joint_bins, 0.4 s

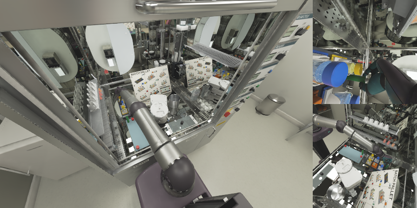R joints -8 86 -6 23 15 13 -67, 924 92 81, 58 -43 -69, 63 77 6, 7, tips 15 31 124, 15 61 126, 7 45 63, -10 43 56, -22 42 51. Torso joints 747. Base. Camera 17 121 784, 63 -29 -72, -42 -91 0

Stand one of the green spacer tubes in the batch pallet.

130 99 142 174 127 113 115 64 128 120 128 128 138 128 128 127 131 128 128 131 128 127 130 128 128 128 128
